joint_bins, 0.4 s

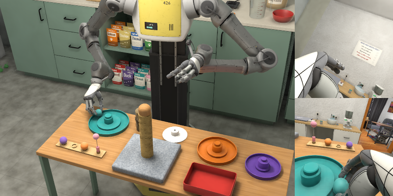R joints -27 44 -34 121 -29 -42 102, 366 -298 761, 28 32 -90, 88 -47 11, 31, tips 15 27 134, 26 74 135, 7 74 135, -11 47 60. L joints 12 53 -45 139 -36 -52 140, 529 148 1122, 61 -73 -29, -78 -52 -35, 104, tips 9 10 133, 26 -112 135, 7 -113 135, -11 -43 72. Torso joints 782. Camera 1925 423 1988, -79 -23 -56, -24 97 -4

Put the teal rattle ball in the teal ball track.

129 128 126 123 124 131 133 39 128 128 128 128 128 128 128 128 128 128 128 128 128 128 128 128 128 128 128 255 128 128 128 128 128 128 128 128 128 128 128 128 128
